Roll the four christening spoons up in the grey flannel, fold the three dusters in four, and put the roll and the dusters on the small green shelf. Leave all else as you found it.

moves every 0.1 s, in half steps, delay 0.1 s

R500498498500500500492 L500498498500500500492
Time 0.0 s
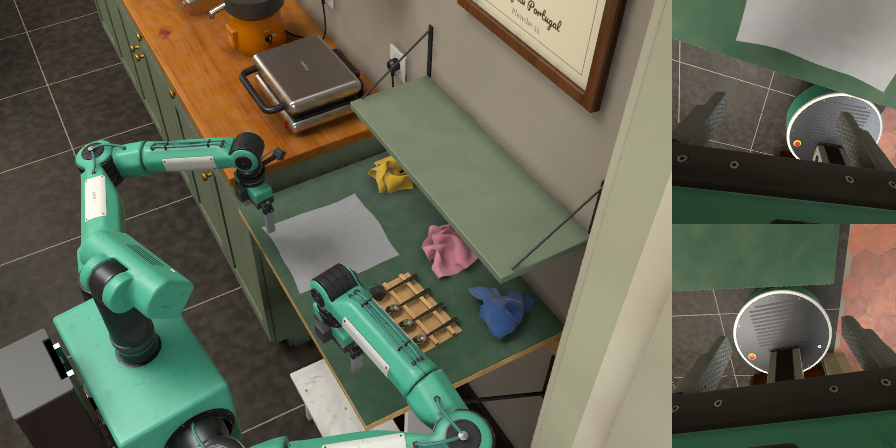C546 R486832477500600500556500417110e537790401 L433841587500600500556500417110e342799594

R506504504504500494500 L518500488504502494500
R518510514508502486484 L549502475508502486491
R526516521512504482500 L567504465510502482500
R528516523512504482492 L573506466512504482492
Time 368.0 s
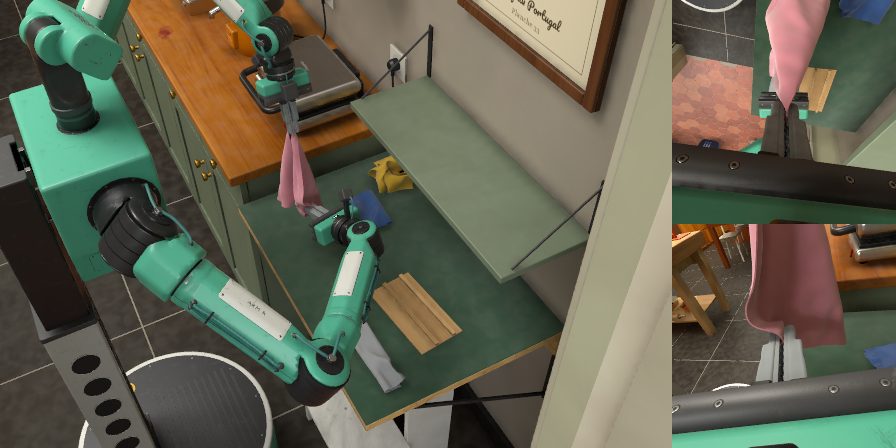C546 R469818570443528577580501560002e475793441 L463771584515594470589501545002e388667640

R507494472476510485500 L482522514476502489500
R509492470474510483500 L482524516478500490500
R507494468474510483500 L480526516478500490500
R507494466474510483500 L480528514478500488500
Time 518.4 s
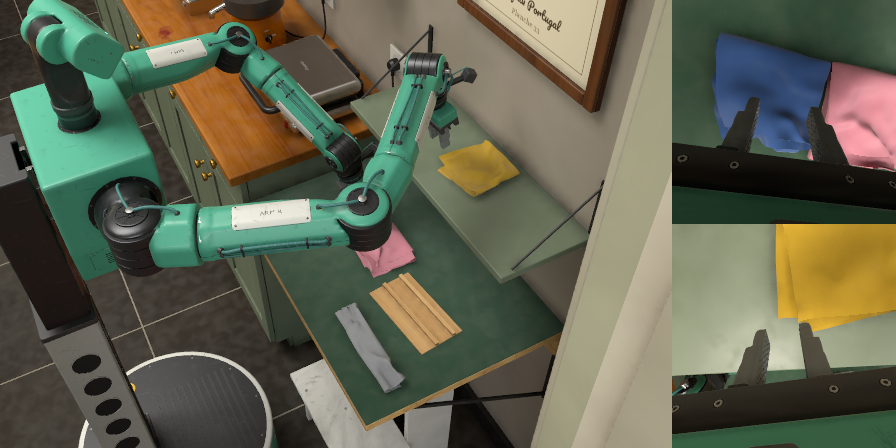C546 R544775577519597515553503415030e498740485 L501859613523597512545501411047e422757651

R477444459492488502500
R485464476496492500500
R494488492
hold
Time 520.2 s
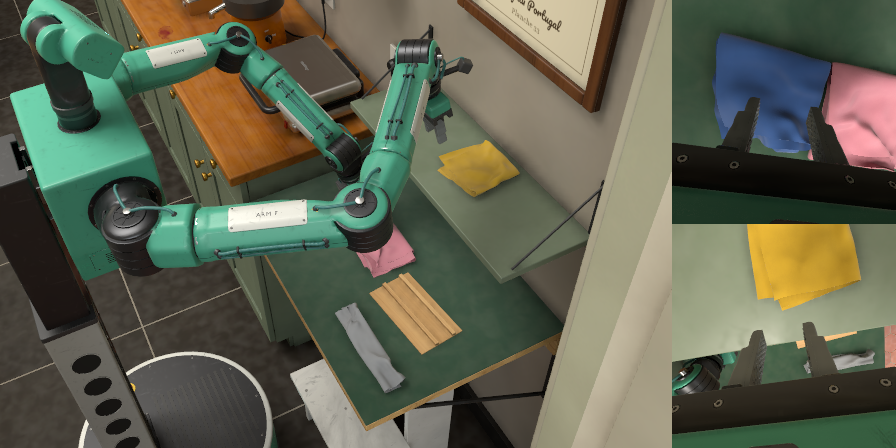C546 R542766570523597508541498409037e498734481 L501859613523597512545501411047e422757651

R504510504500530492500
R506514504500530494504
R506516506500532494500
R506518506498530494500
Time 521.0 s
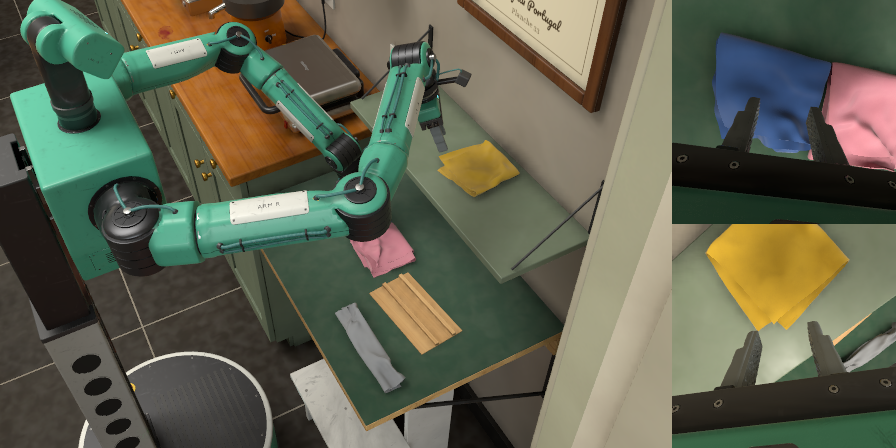C546 R546773572533594494495495400046e498736489 L501859613523597512545501411047e422757651

R508524506500530494500
R508528508500530494500
R510530508500528494500
R510534508500528492504
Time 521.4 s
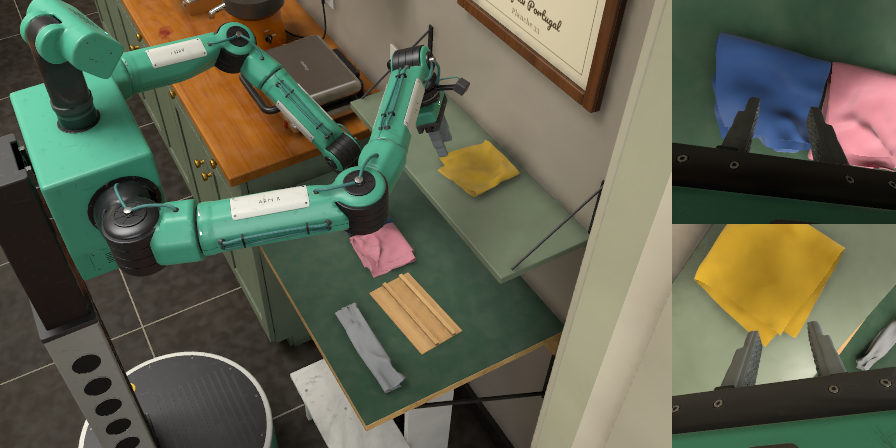C546 R548779574535593486471496404046e497738495 L501859613523597512545501411047e422757651

R510538506500530492500
R508536506500528494500
R504522504500516496500
hold
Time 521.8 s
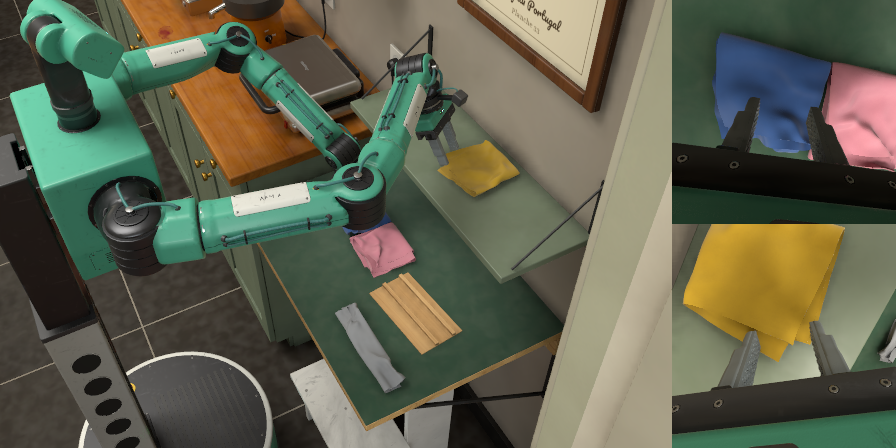C546 R551787575535591478451498413050e496742502 L501859613523597512545501411047e422757651

hold
hold
hold
hold
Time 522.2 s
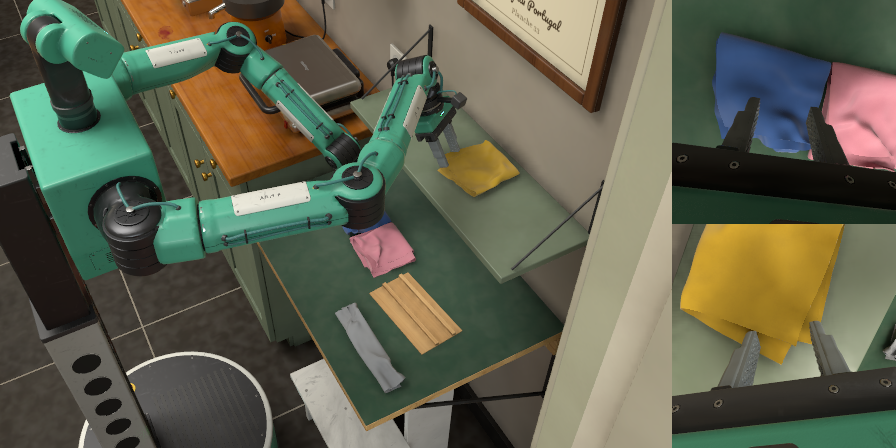C546 R551788576536591477449498414050e496743502 L501859613523597512545501411047e422757651

hold
R498502500
R498506500
R496508500
R496508498
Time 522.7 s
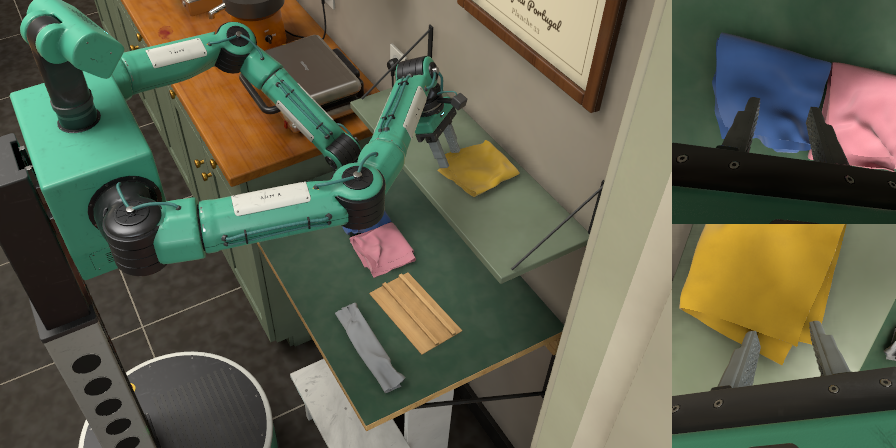C546 R551789576535591477449498414050e496743503 L501859613523597512545501411047e422757651

R496508498
R498508498
hold
R498502500500500500496
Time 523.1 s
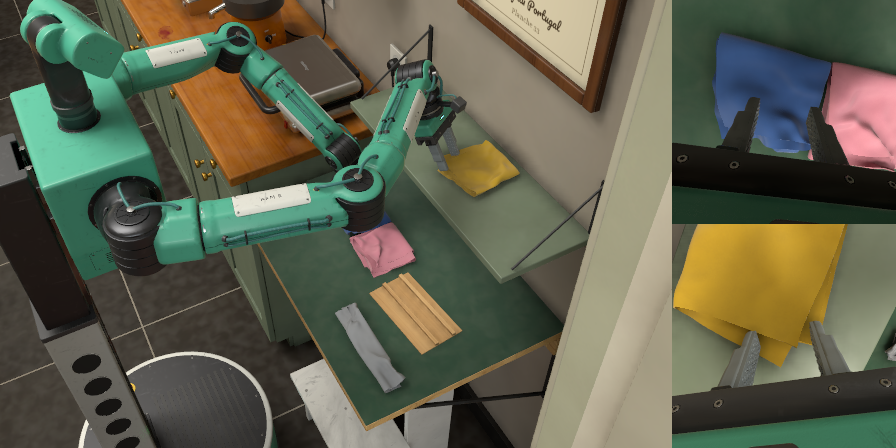C546 R551791576536591477449498414050e496745502 L501859613523597512545501411047e422757651

hold
R498500502500500500493
R500500502
R500500502500500500497
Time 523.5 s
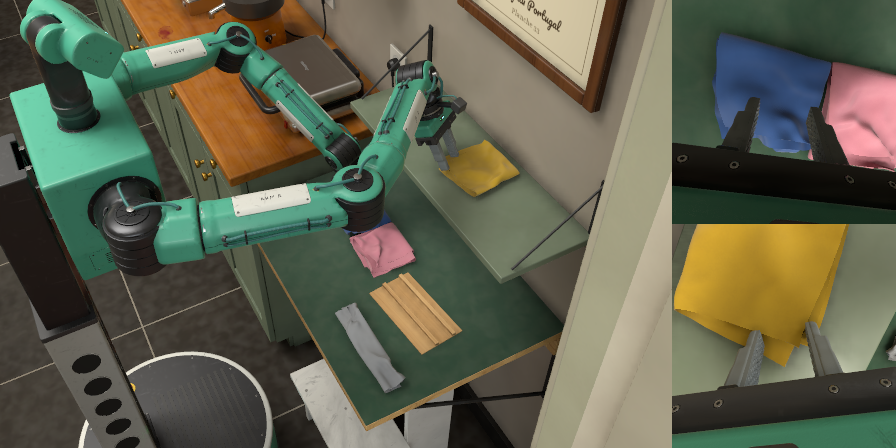C546 R551792576535591477449498414042e496745503 L501859613523597512545501411047e422757651

R500500504
R500500504500500500496
R500500504
hold
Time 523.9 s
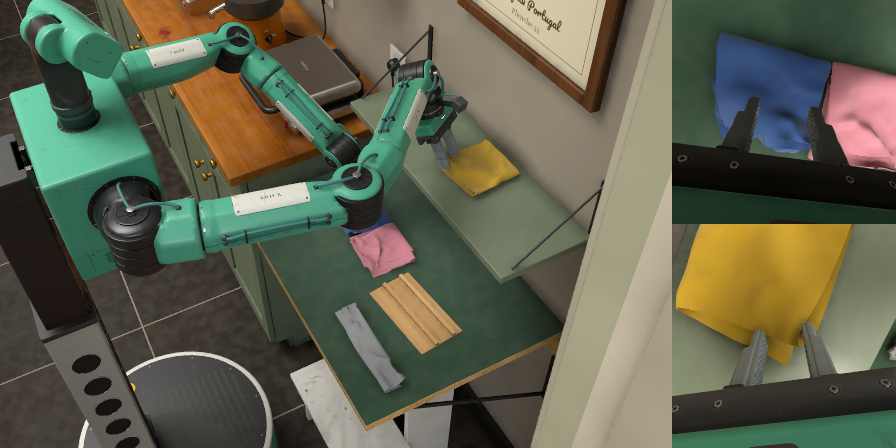C546 R552792577535591477449498414035e495745504 L501859613523597512545501411047e422757651

R498500502
R498500500500500500497
R498500500500500500508
R498500500
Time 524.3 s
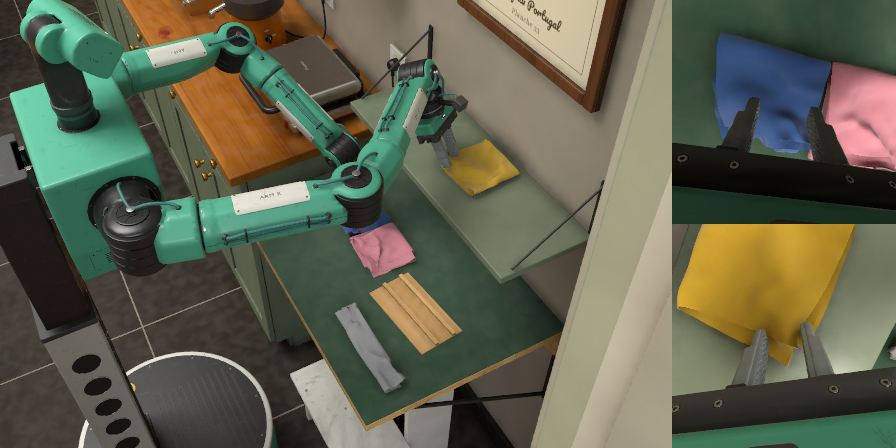C546 R552792577535591477449498414033e495745505 L501859613523597512545501411047e422757651

hold
R498498500e498492508
R498494500e498490508
R498488500e498494510
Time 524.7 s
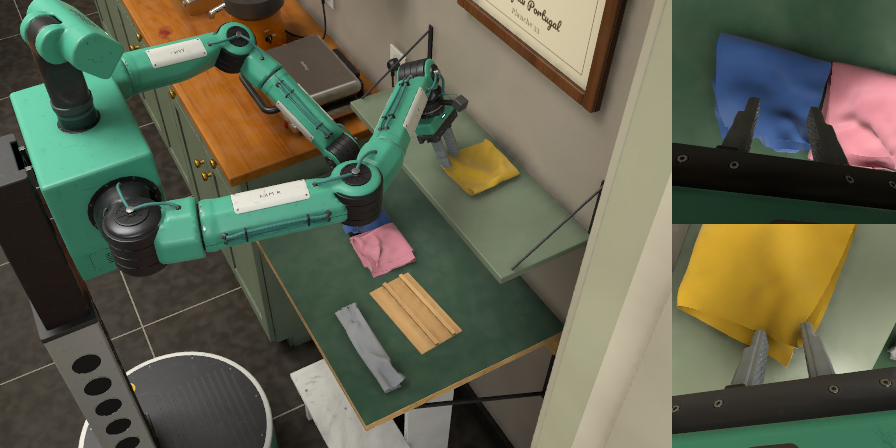C546 R552792577535591477449498414033e495744505 L501859613523597512545501411047e422757651

R498478498e498494508
R496472498500498500500
R494472494500494500500
R492470492500488502500
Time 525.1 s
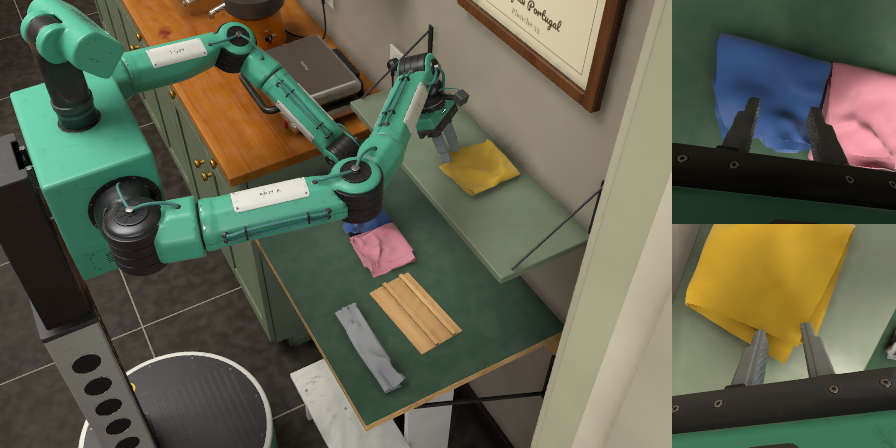C546 R552787578535591477450498413033e495742505 L501859613523597512545501411047e422757651

R488470488502480506500
R484470484502474508500
R484470480502472508500
R482470482502470508500
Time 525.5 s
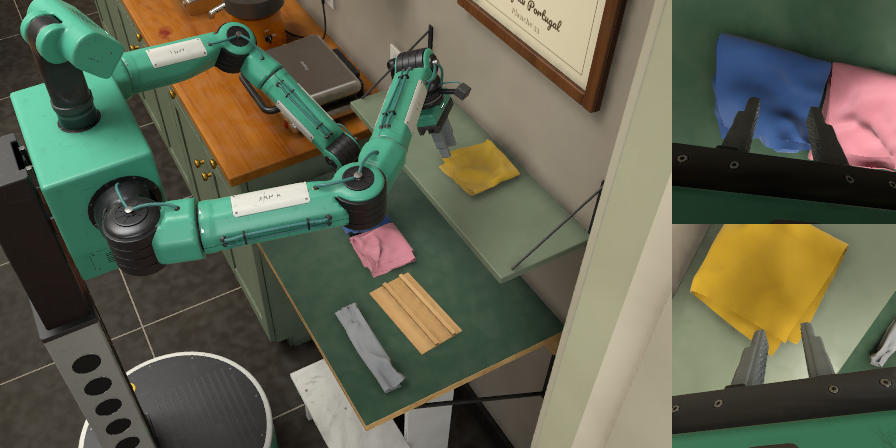C546 R550781575535592484465497406033e497739499 L501859613523597512545501411047e422757651

R482470484502470508500
R484470484502472508500
R482470484502472508500
R482470484504470508500e503488472
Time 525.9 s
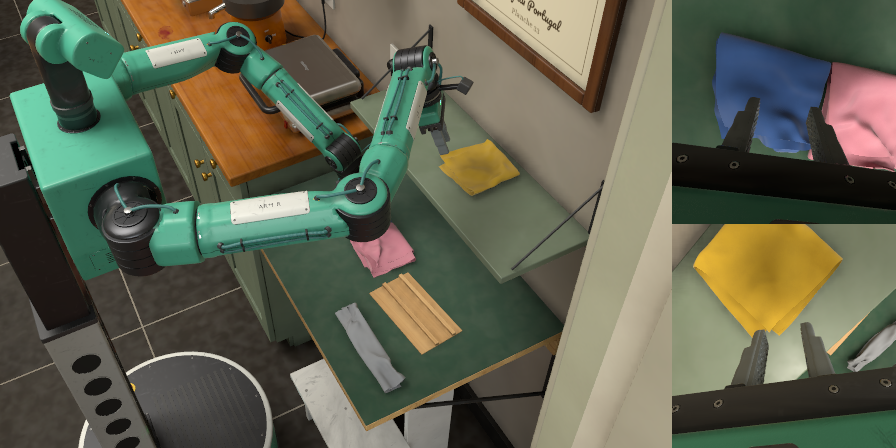C546 R547775571532595493487497401033e498738490 L501859613523597512545501411047e422757651

R482470484504470508500
R484468482502472508500
R482470484502472508500
R484472486502474508500
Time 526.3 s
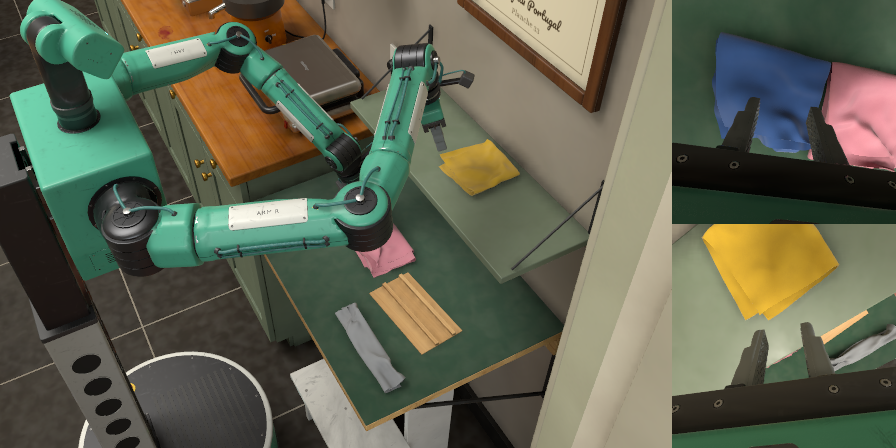C546 R544768567527596502510499400033e498735482 L501859613523597512545501411047e422757651

R490482490500484506500
R494494496500494502500
hold
hold
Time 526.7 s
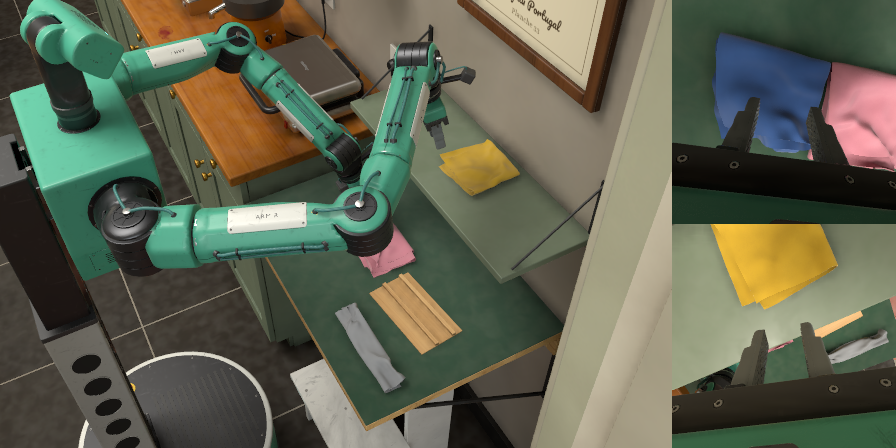C546 R542766566524597505520500402033e498735478 L501859613523597512545501411047e422757651

R475502475500498500500 L502500496508500504500
R453506449500494498503 L506500490516500506503
R445506433500492498500e494510426 L508500484518500508500
R445508433500492498500e490506426 L508500484518500508500
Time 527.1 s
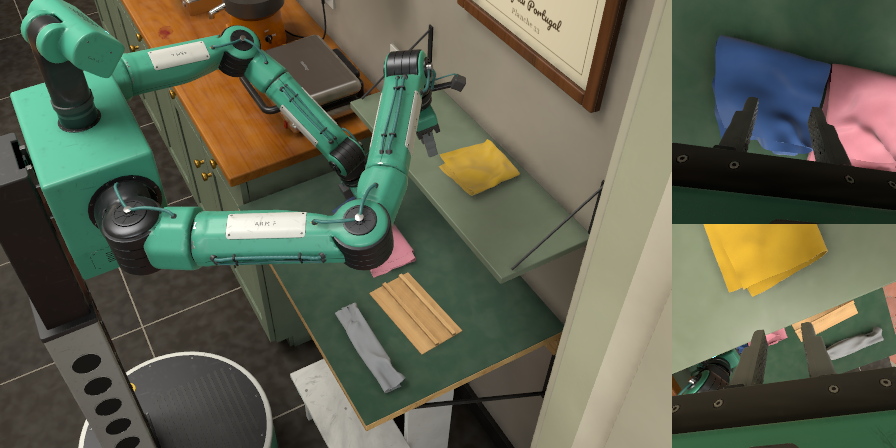C546 R536767559524597506523500403036e498736471 L502860612519596519545509411050e425757647

R447510439500492500500 L508502488518500508500
R451516445500492500500 L508504492518500508503
R463536457500494500500 L504508494514500506500e521510452
R475556465500494502500 L500512496510500504500
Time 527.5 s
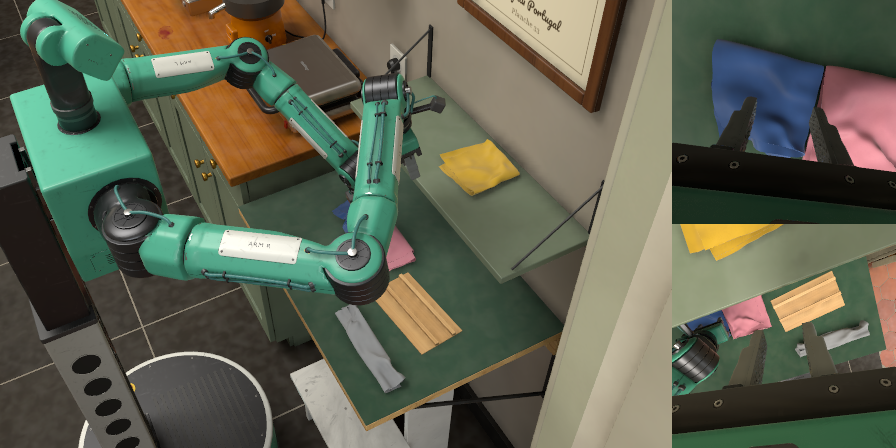C546 R525770546525596508529500404036e495738455 L504861609513594532543523413053e430759637

R481564472498492502503 L500514496508500504500
R483566474500492500504 L498516496508500504500
R483564474500492500500 L498514498508500502500
R483564474500492500500 L500512498508500502500
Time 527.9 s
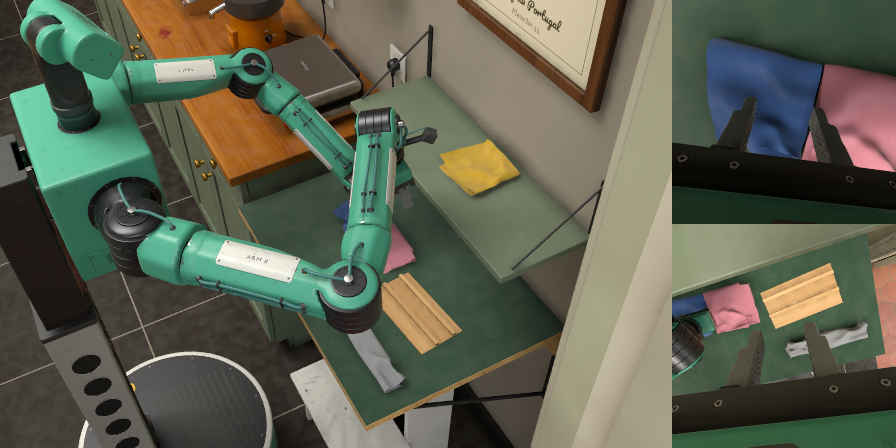C546 R522785539524597509535500406040e492745446 L505864608510592538543530415053e433762630

R488564482500492500500 L498510498
R494566490500494500500 L496512500
R496564494500494500500e494522492 L498510502
R496564494500492500503e494518492 L498510502
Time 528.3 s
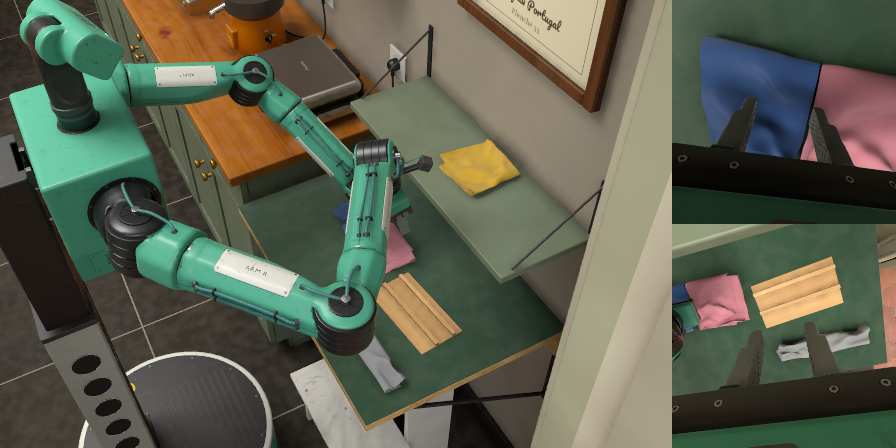C546 R520800535524597510540500408040e489751440 L505867608509591540542533416053e434765626

R496564492500492500500 L498510500
R496562492500494500500 L496508498
R498558496500496500500 L498504496
R500552502 L500502494500500500503
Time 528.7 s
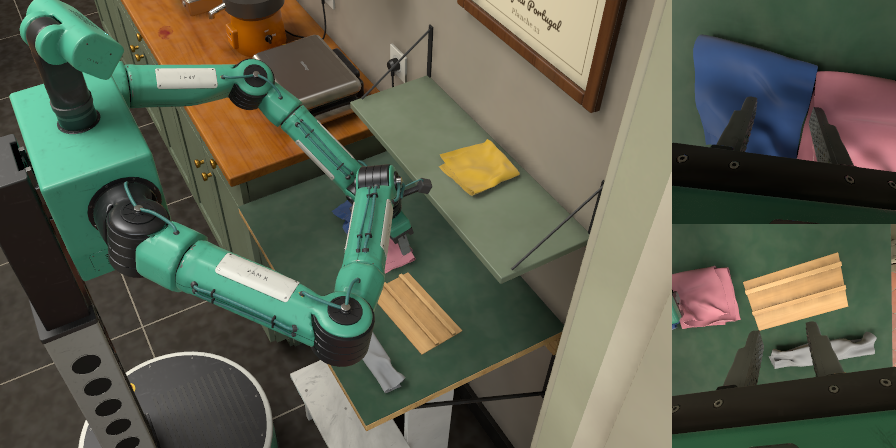C546 R520815534523597511544500410043e488756438 L505869608509591540543533416053e434766625

R500550504 L502502490500500500503
R502550504500500500504 L502502488
R502550502 L502502488
R502548502 L502502488
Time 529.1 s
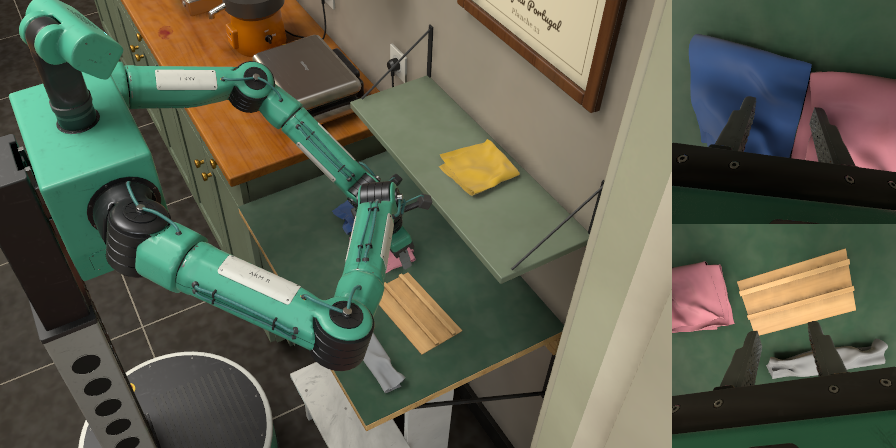C546 R521826534523597511545500411047e487761439 L506869606509591541543533416055e434767623

R500542502e502514510 L500496492498500500500
R502532504e502510508 L496490496
R502530504e502512510 L496486502498500498500
R500528504 L496486502496500498495
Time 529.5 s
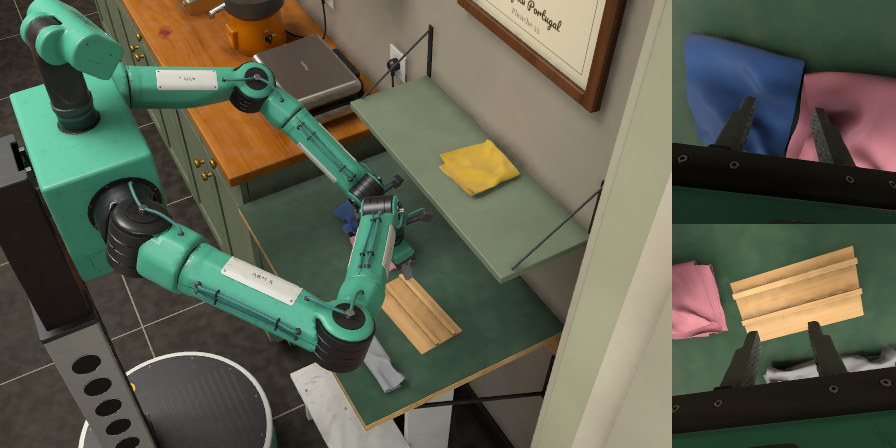C546 R522836535523597511545500411047e487764440 L507868605509591540543532416056e434767623

R500520502 L496492504488500496500
R498512502 L494498506482500492496e487492538
R496508502 L494502510478500488500
R496508500 L494502508478500490500
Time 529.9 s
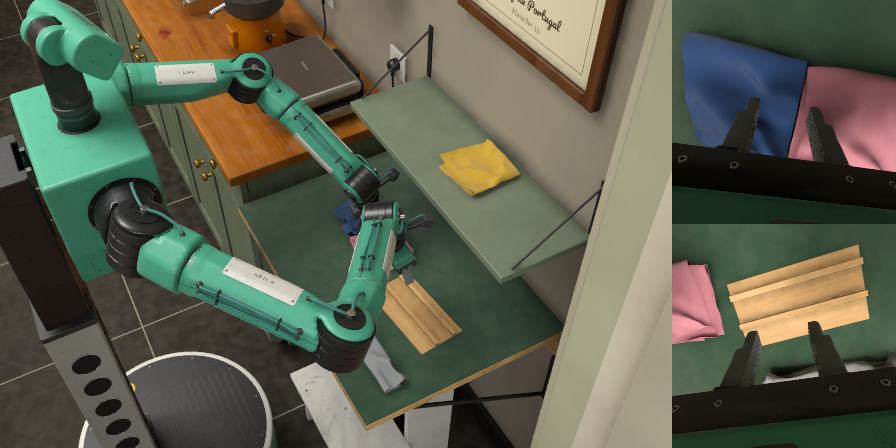C546 R523840535523597511545500411047e487767441 L506867605514594531544522413047e433764629

R498504500 L496500506486500494500
hold
hold
hold
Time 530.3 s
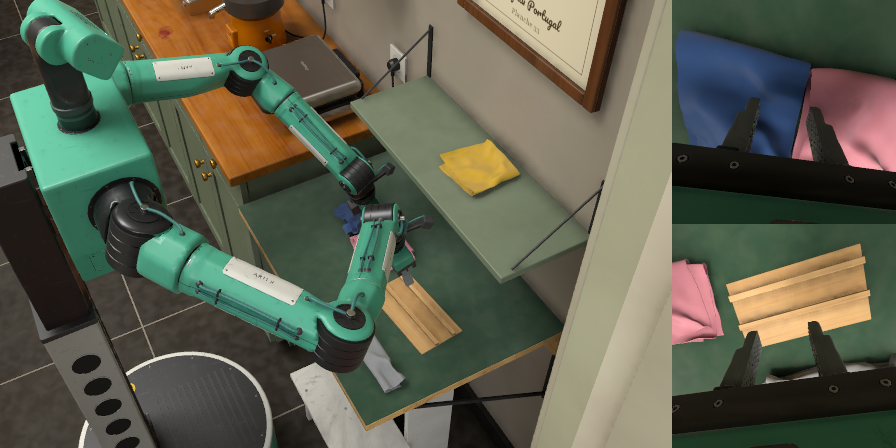C546 R523841535523597511545500411047e487767441 L506868606518596523545513411047e430764636

L496498500
hold
hold
R498498502
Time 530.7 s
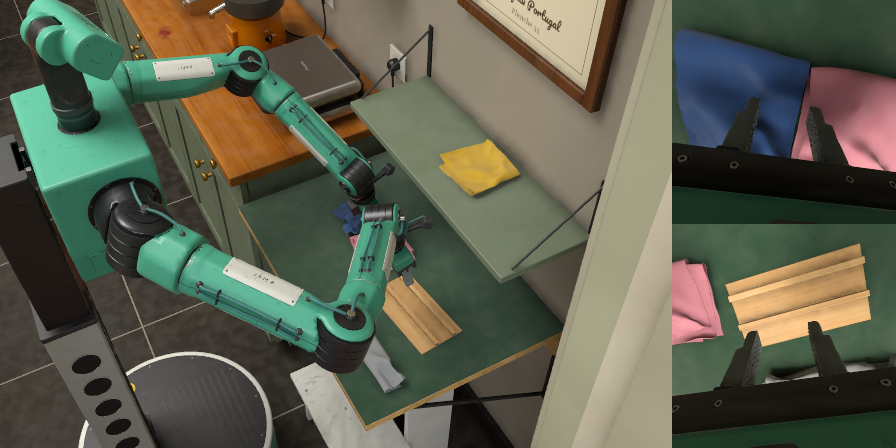C546 R523841535523597511545500411047e487767441 L506868606518596523545513411047e430764636

hold
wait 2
L482472514496500498495
L465448525494500496491
L455456535494500496500e473460559
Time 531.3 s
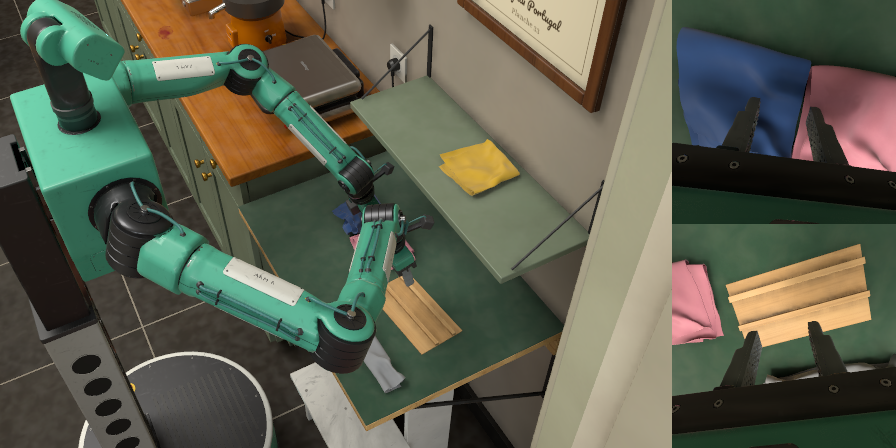C546 R523841535523597511545500411047e487767442 L505866607518596522545512411044e429762639

L451480537494500498496e471474551
L447492543e467484551
L445498545e465490549
L449500547e467492543
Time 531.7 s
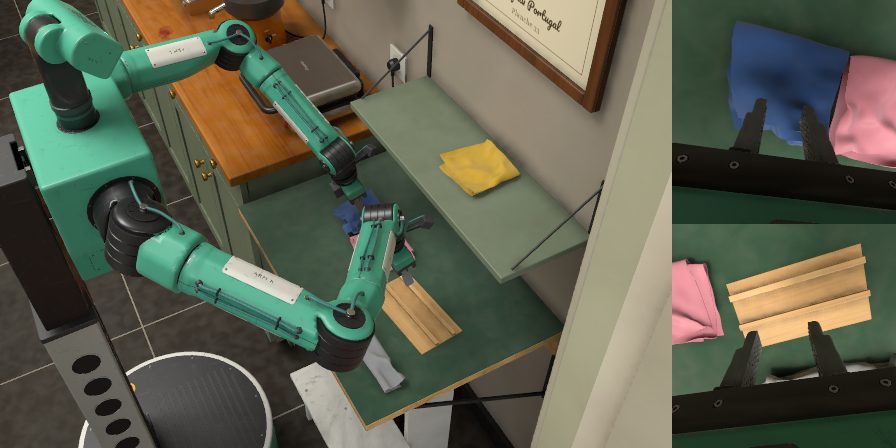C546 R522841535523597511545500411047e487767442 L495860615520596518545507411034e422755652

L451508549500500500496e469498537
L457524549
L465534543
L477524528
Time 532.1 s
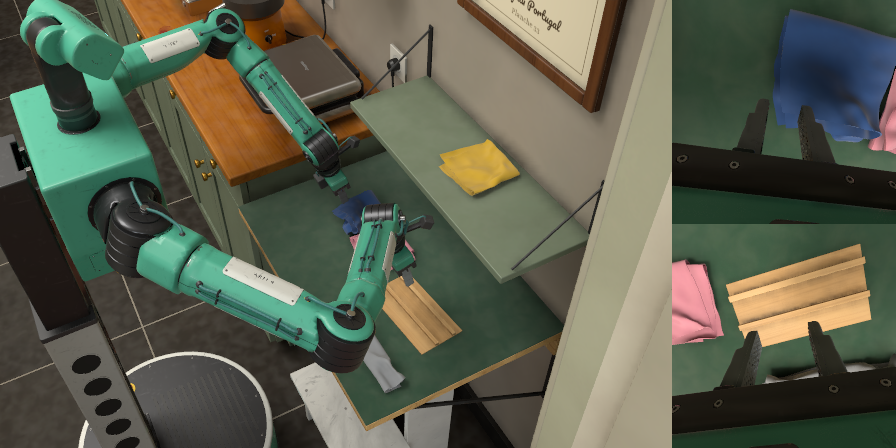C546 R523841535523597511545500411047e487767442 L485862626520596518545507411030e414754661

L494506508
L500498500
hold
hold
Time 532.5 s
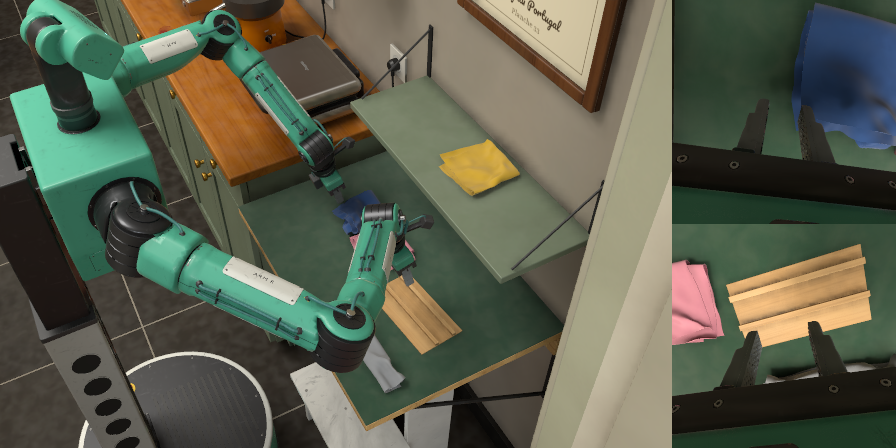C546 R523841535523597511545500411047e487767442 L482866629520596518545507411030e412756663

L498506504
L498514506
L500516508
L500516506
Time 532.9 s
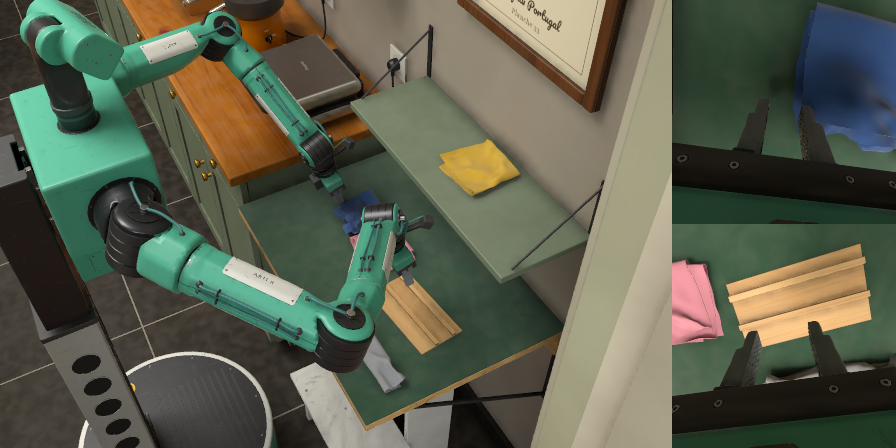C546 R523841535523597511545500411047e487767442 L482867630520596518545507411030e412757663

L498512504
L498506502
L498506500
L496506500
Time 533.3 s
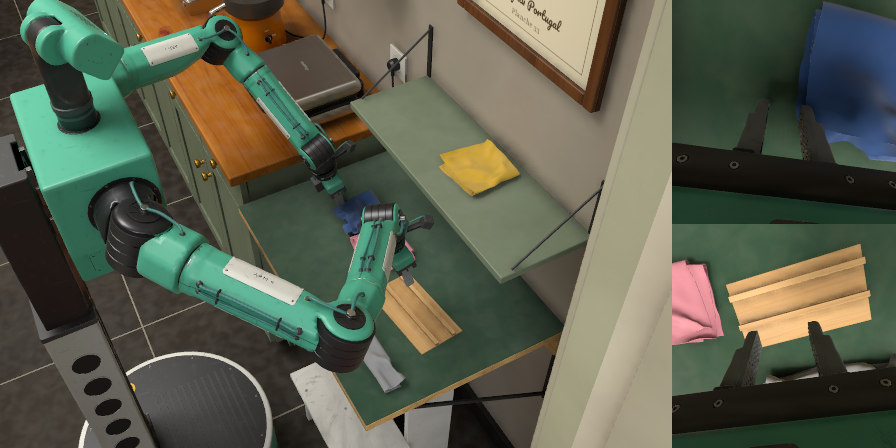C546 R523841535523597511545500411047e487767442 L483870631520596518545507411030e412759662

L496506500
L498506500
Le498514498
L496500500
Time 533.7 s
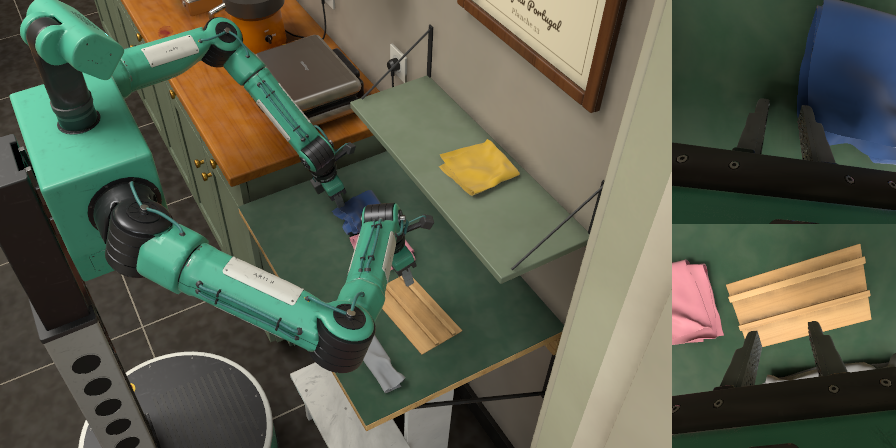C546 R523841535523597511545500411047e487767442 L483872631520596518545507411030e412760662

L490500502
L486500502e488512508
L484500504
L482500502
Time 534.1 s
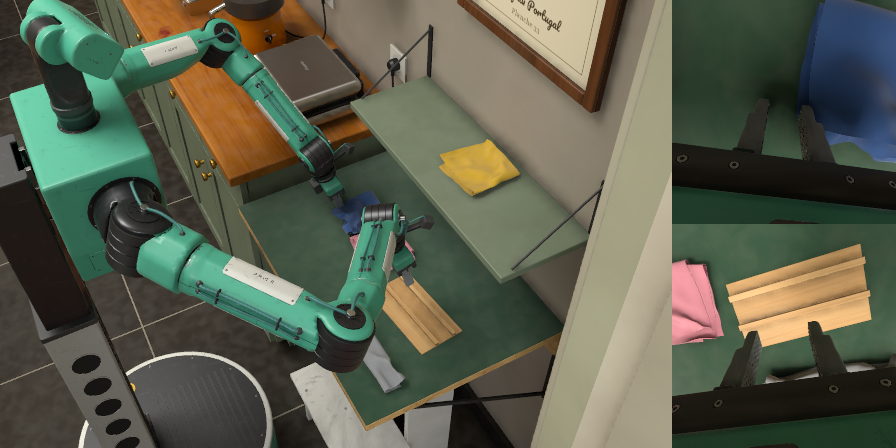C546 R523841535523597511545500411047e487767442 L481872631520596518545507411030e410762664

L482500502
L482500504
L482500504
L482500502
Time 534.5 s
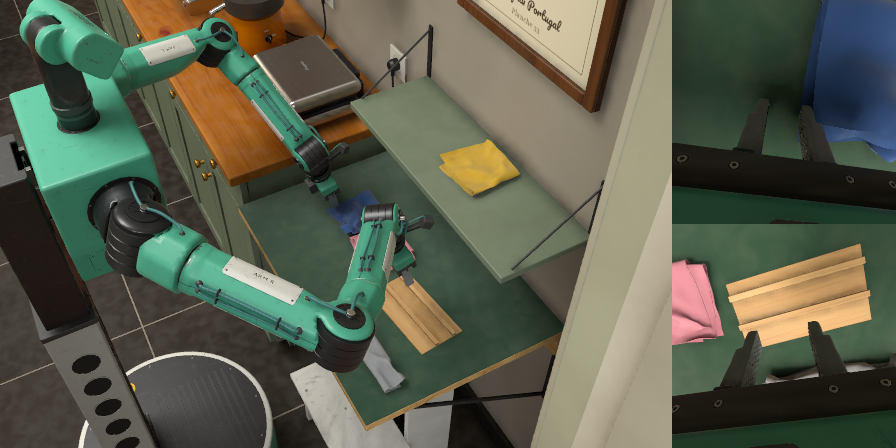C546 R523841535523597511545500411047e487767442 L478872631520596518545507411030e408762665

L482500502
L482500502
L482500504
L482500504
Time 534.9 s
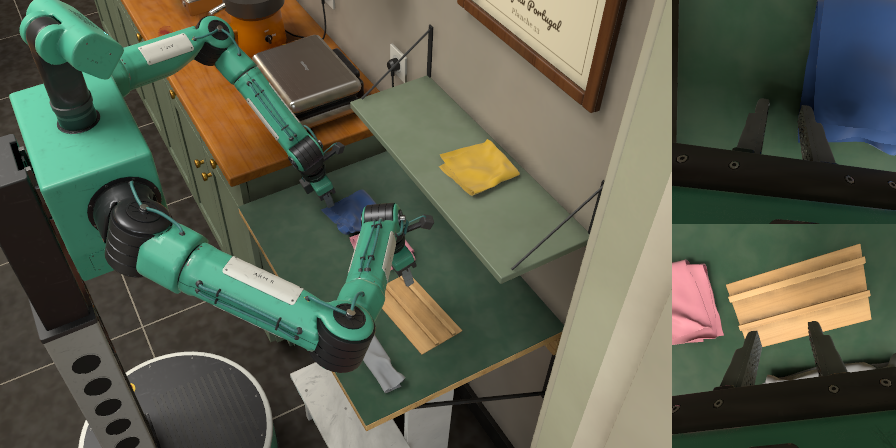C546 R523841535523597511545500411047e487767442 L475872631520596518545507411030e406762667

L482500502
L482500502
L484500502
L484500502
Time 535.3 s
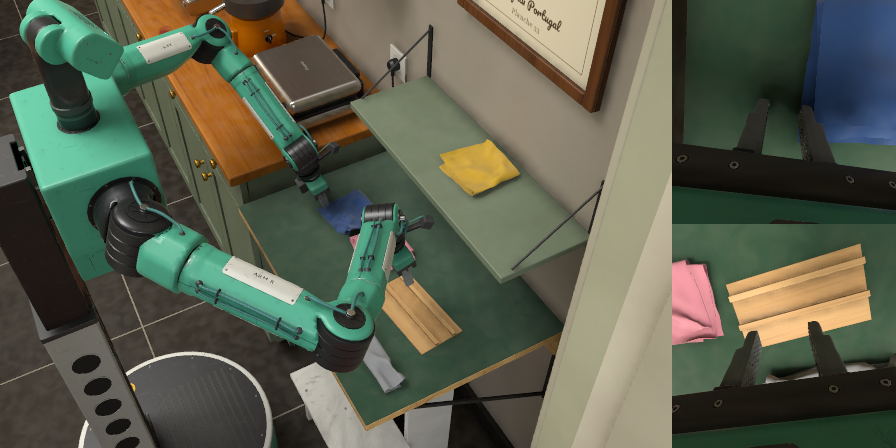C546 R523841535523597511545500411047e487767442 L472872632520596518545507411030e404762669

L488500502
hold
hold
hold
L494500502
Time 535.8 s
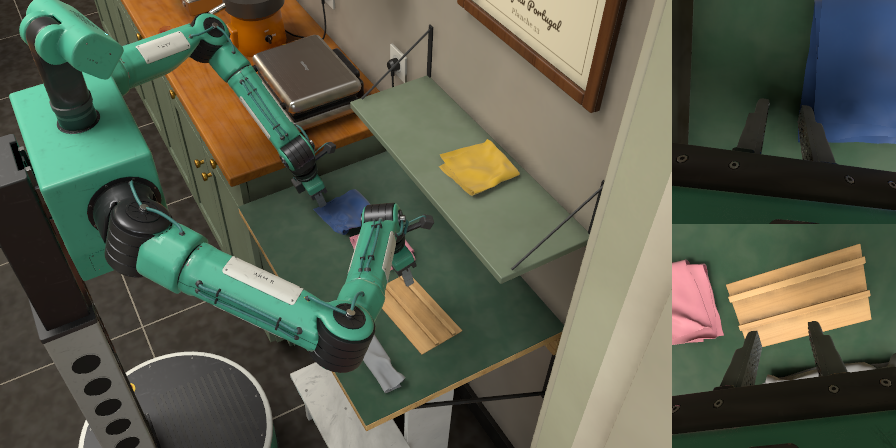C546 R523841535523597511545500411047e487767442 L470872632520596518545507411030e402762670

L490500504
L488500506
L488500506
L488500506
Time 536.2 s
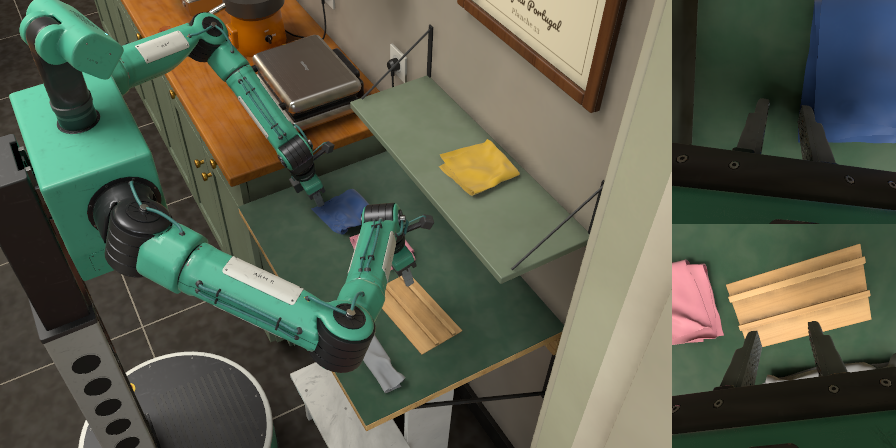C546 R523841535523597511545500411047e487767442 L468872633520596518545507411030e401762671

L488500506
hold
hold
hold
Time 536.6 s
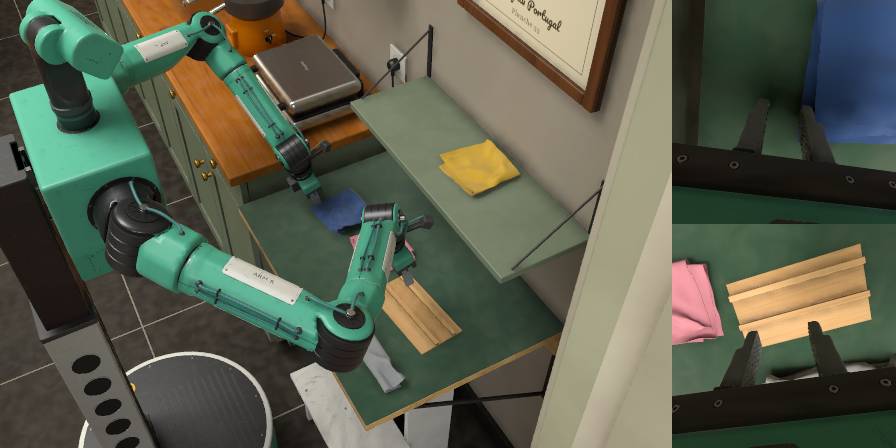C546 R523841535523597511545500411047e487767442 L467872634520596518545507411030e400761672

hold
L496494502
L496490502500500502503e506490498
L498484500
L500478498500500500505
L506472494498500498500
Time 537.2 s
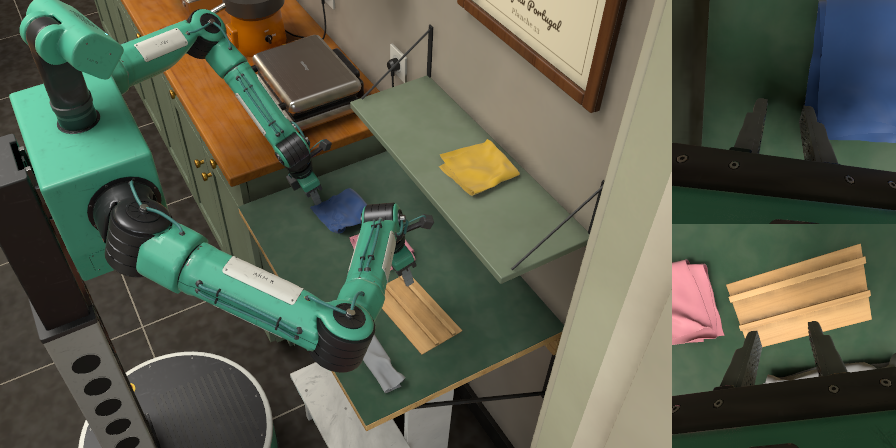C546 R523841535523597511545500411047e487767442 L466870634519596518545507411033e400760672

L516468486496500496504
L529464477494500496500
L541462467492500496503e524484485
L549474461492500496500
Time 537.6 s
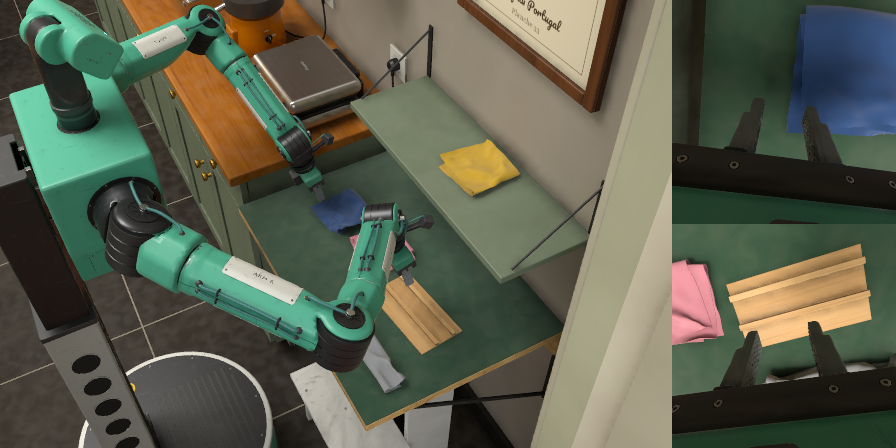C546 R523841535523597511545500411047e487767442 L470864631522596515545504411039e401757672

L557488455492500496503
L561498453494500498500
L565498453494500498500
L557498457494500496500e539512459
